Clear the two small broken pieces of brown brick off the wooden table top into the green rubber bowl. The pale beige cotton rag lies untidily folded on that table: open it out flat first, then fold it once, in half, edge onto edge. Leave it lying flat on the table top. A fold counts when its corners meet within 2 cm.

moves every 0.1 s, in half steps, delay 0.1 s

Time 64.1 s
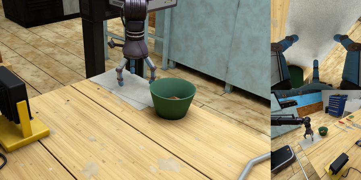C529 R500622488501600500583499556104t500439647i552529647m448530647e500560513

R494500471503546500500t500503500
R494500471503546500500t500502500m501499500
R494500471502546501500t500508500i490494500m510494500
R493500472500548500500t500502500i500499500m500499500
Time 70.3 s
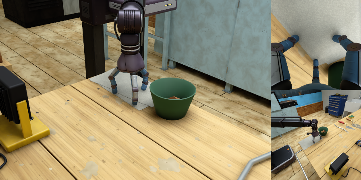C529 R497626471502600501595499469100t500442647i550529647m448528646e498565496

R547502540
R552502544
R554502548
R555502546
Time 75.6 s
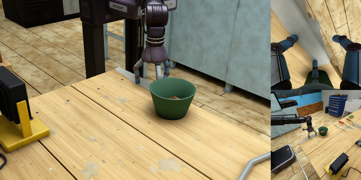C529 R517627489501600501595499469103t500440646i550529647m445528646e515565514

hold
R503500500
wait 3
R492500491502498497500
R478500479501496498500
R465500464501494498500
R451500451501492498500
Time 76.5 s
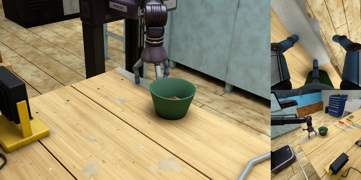C529 R516626488502600501595498470100t500442647i550529647m450530646e513565511

R445500447501492498500
R442500444
R442500444
R442500444501498498500
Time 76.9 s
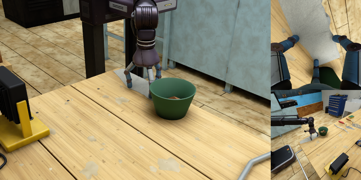C529 R506626479502600501596498474099t500442647i550529647m451530646e505565503

R442500444
R442502444
R442502444500498500500
R442502444
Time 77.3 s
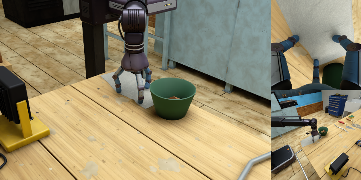C529 R497626470503600501597498474099t500443647i550529647m450530646e496565494

R442502444
R442500444
R440500443
R443500445
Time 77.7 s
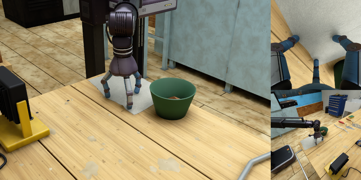C529 R489626462502600501597498475099t500443647i550529647m451530646e488565485

R453502453
R463502465
R477502478
hold
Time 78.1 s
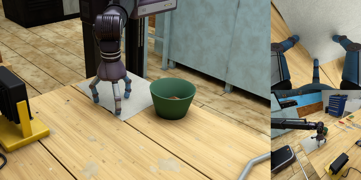C529 R481626455502600501597498475099t500443647i550529647m450530646e483565479

hold
hold
hold
hold
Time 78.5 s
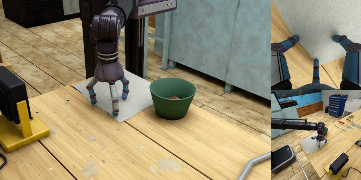C529 R481626454502600501597498475099t500443647i550529647m451530646e482565478

hold
hold
hold
hold
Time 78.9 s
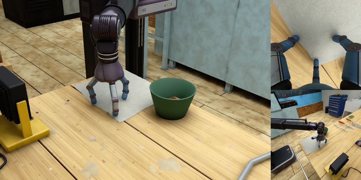C529 R481626454502600501597498475099t500443647i550529647m451530646e482565478

hold
hold
hold
R497500498
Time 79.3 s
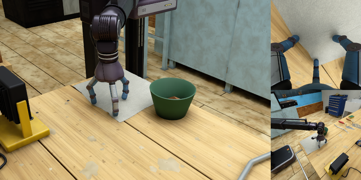C529 R481626454502600501597498475099t500443647i550529647m451530646e482565478

R497490498e496490495
R497480498e496478495
R498470499501498498500e498470496
R500476500e500476497
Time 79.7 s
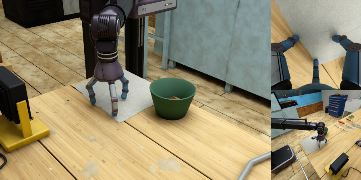C529 R480625454502600501597498475099t500442647i550529647m450529647e482562478

hold
R500506500500500500500e500506500
hold
hold
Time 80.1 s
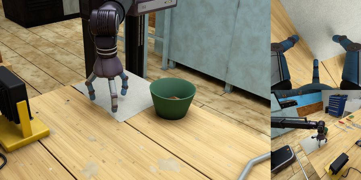C529 R480623454503600502597498476099t500442647i550529647m450529647e482562478

hold
hold
hold
hold
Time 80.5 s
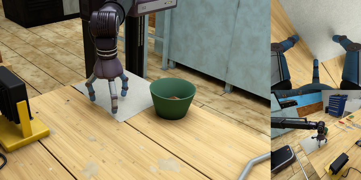C529 R480623454503600501597498476099t500442647i550529647m450529647e482562478

hold
hold
R500500500
hold
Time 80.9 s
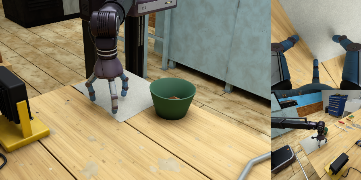C529 R480623454503600501597498476099t500442647i550529647m450529647e482562478

hold
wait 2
R500496500
R500492500
hold
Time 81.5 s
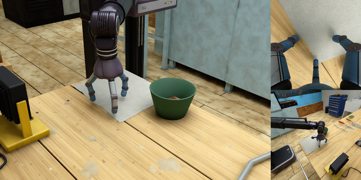C529 R480623454503600501597498476099t500442647i550529647m450529647e482561478

hold
hold
hold
R501500536500506500500t500495500i505503500m496502500
R502500571502510501500t500490500i509505500m491505500
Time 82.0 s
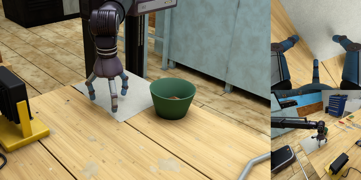C529 R480622454503600501597498475100t500442647i550529647m450529647e482561479

R502500601502512501500t500486500i513508500m487508500
R502498604503512500500
R501500576501510498500t500494499
hold
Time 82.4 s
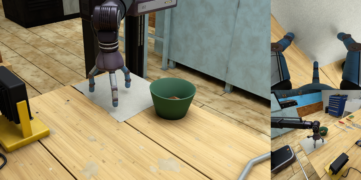C529 R480622471503600502595498468130t500427647i563537647m437537647e482561495

R500500513500502500500t500499500
hold
hold
hold
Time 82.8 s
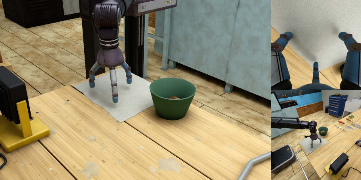C529 R480622473503600502595498467133t500425647i564537647m435537647e482561496

Rt500499500i501500500m499500500
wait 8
R500504500
R500510500e500512500
R500518500e500518500
R500516500
hold
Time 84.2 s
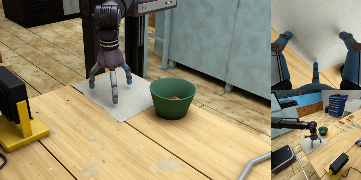C529 R480624473503600502595498467133t500425647i564537647m435537647e482563496

hold
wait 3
R500502500
R500504500
R500506500
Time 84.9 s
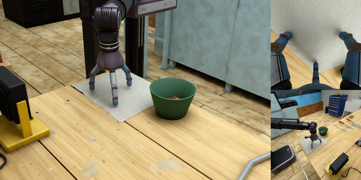C529 R480625473503600502595498467133t500425647i564537647m435537647e482564496

R500508500
R500510500
R500512500
R500510500
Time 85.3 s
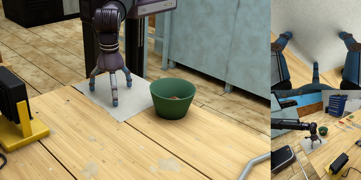C529 R480626473503600502595498467133t500425647i564537647m435537647e482565496

R500500500e500498500
hold
R500498497
hold
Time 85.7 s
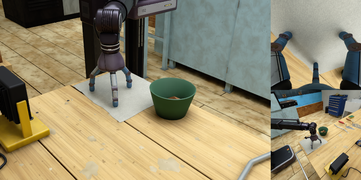C529 R480627473502600501595499468134t500424646i564537647m435537646e483565497

hold
hold
hold
R500502500
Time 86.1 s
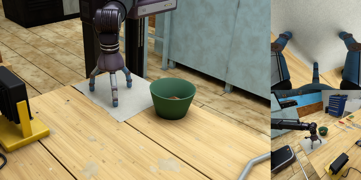C529 R480627473502600502595498467134t500424646i564537647m435537647e482565496

hold
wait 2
R488502489
R477502478
R459502465
